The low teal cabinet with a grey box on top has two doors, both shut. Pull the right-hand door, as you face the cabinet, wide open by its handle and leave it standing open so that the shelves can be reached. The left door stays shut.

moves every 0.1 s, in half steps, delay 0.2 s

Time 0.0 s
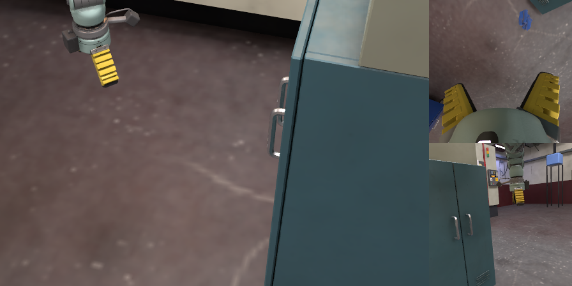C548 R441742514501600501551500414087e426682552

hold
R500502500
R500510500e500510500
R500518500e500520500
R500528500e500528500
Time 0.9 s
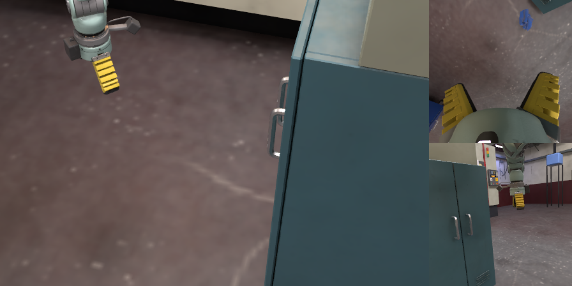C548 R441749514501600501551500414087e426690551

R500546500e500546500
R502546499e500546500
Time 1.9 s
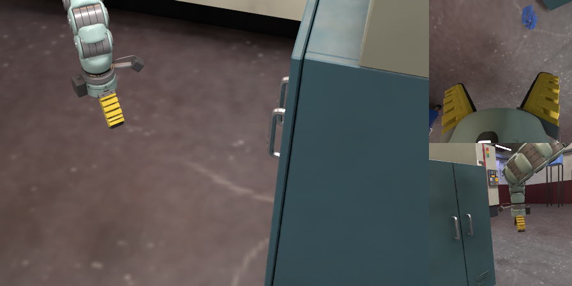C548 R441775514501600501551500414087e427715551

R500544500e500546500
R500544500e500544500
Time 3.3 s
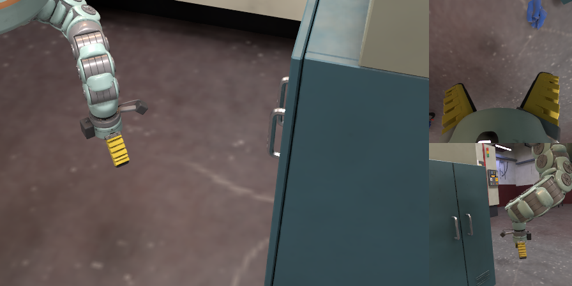C548 R441806514501600501551500414087e426747552

hold
hold
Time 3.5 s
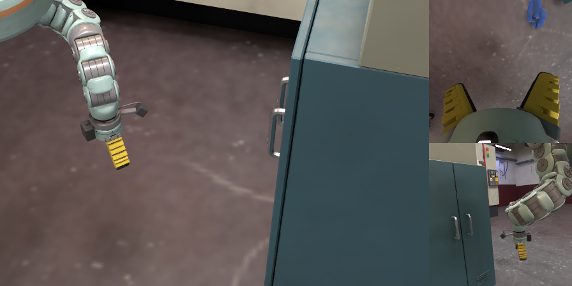C548 R441807514501600501551500414087e426747552

hold
hold
hold
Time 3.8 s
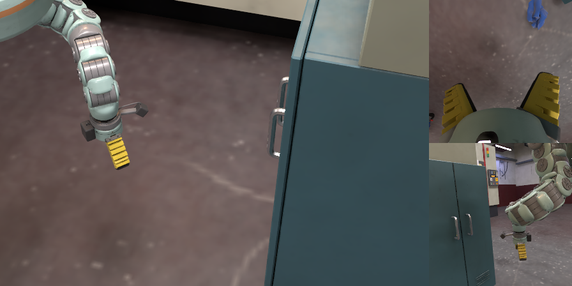C548 R441807514501600501551500414087e426747551

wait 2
R510496499500504494460
R523490499499510490460e499500498
R541482498501516483460e497502497
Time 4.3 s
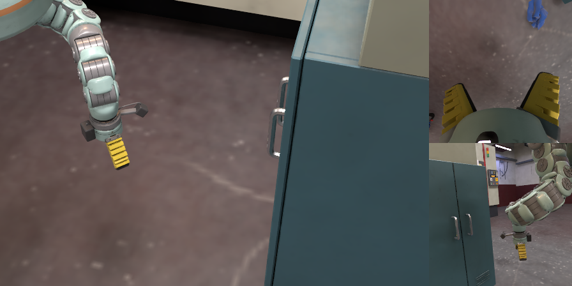C548 R441806514502600501550500413087e427747551

R558476497500520476500e499502496
R574468496502524472463e505502493
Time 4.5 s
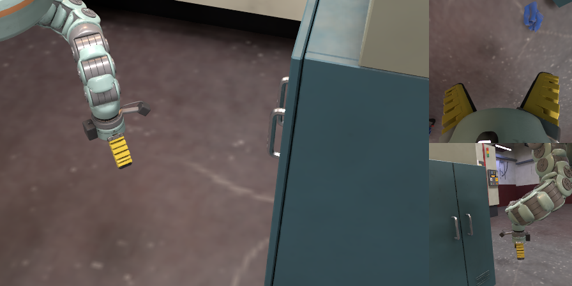C548 R446805514508600500545497411083e426747551

R585464497502526472500e514494495
R590462496502526472500e520492496
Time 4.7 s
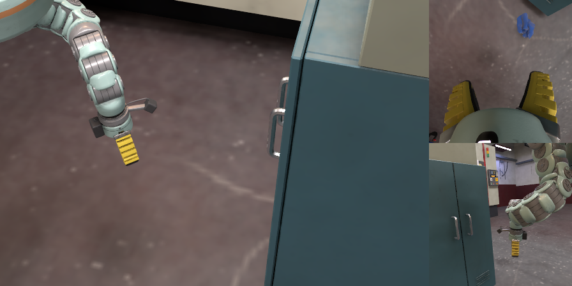C548 R455800513520598500534493406065e427747551

R590462496500524470500e519494497
R587462496500524470500e520494498
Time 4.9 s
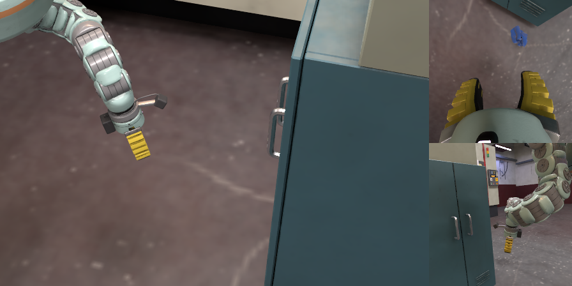C548 R463797513527596498526491404053e429746550

R585464494500526470500e521494500
R588462492502526469500e523494499
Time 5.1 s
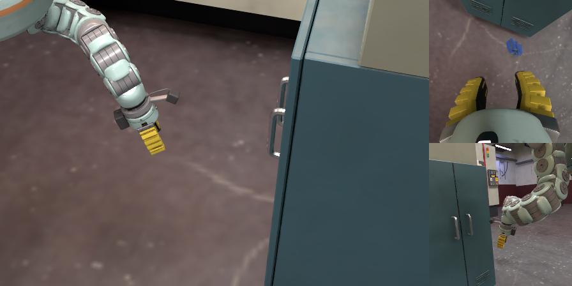C548 R474792512539592495514489402048e431745550

R590462493502526469500e523498499
R588464492500526470500e523498499
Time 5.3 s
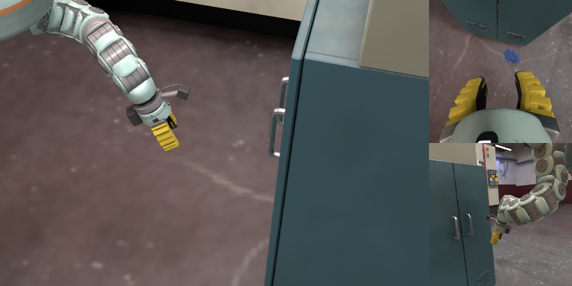C548 R481789512546588492506488401048e434745550

R587466493500526470500e524500497
R587466490500526470500e527502495
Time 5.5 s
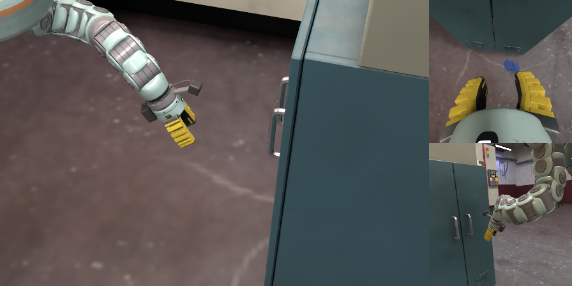C548 R493784510556582486492489401048e437745549

R586468489500526470500
R579476487500526470500
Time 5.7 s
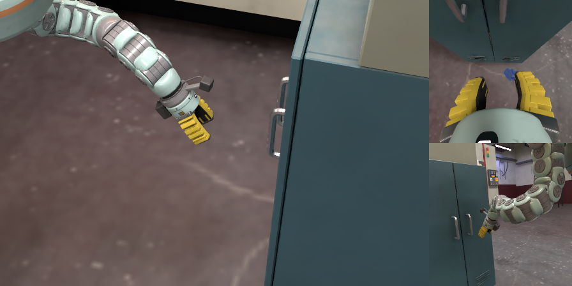C548 R503781510563576481482491402048e440745549

R570480486500524470500
R555486484500522473500e514514488
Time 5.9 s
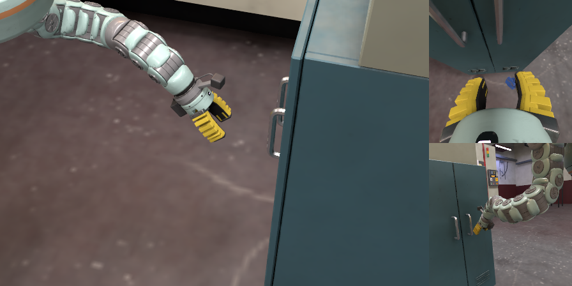C548 R510778509567571477474493404048e443744548

R541492486500520476500
R526498490501514483500
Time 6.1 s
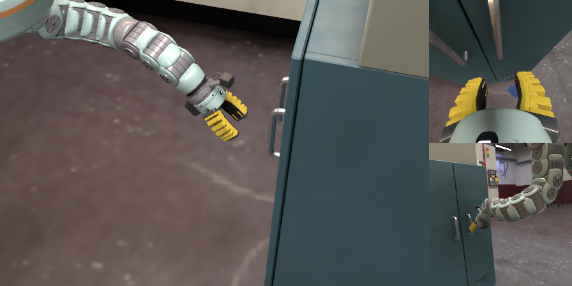C548 R516776507571564471465496406048e445745547

R515498492501508489500
R507500496
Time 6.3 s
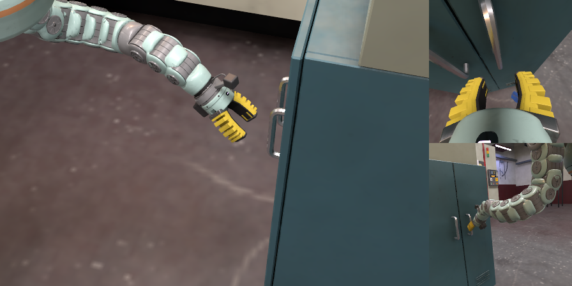C548 R519776506574559467460499408048e446746546

R503500497499502498500
hold
